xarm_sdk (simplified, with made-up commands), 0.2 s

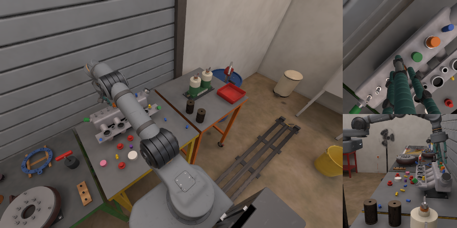R 783 -13 1020, 21 -13 -97, 0 -99 13, 38. Base. Camera 2 121 1716, 52 -40 -76, -61 -79 0
arm.set_servo_cartesian([783.3, -12.5, 1019.7, 172.5, -11.8, 1.4])
arm.set_gripper_position(249)
base.move(0.0, 0.0, 0.0)

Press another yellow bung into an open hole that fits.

arm.set_servo_cartesian([782.5, -11.9, 1023.7, 172.4, -11.9, 1.4])
